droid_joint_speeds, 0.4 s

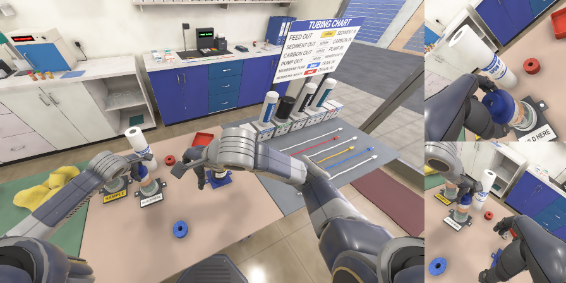R joints 12 65 -62 120 -131 98 -121, 358 61 1191, -9 16 -98, 85 52 1, 83, tips 15 -2 125, 23 96 125, 6 96 125, -10 40 66, -21 39 60. L joints 81 60 -94 114 30 -77 55, 455 329 1045, -1 1 -100, -93 -37 1, 66, tips 15 -8 125, 24 -90 126, 6 -89 125, -10 -41 65, -21 -39 59. Torso joints 729. Base. Head 0 46. Camera 114 2 1592, 70 0 -72, 0 -100 0

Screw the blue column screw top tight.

[0.01, -0.01, 0.00, 0.00, 0.00, 0.00, 0.00, 0.13, 0.000, 0.000, 0.000, 0.000, 0.000, 0.000, 0.000, 0.000, 0.000, 0.000, 0.000, 0.000, 0.000, 0.000, 0.000, 0.25, 0.43, -0.09, -0.37, 1.58, 0.97, -2.25, 0.49, 0.004, -0.055, -0.011, -0.003, 0.032, -0.003, -0.001, 0.030, -0.006, 0.000, -0.001, -0.011, 0.002, -0.003, -0.011, 0.002, 0.000, 0.000, 0.000, 0.00, 0.00]
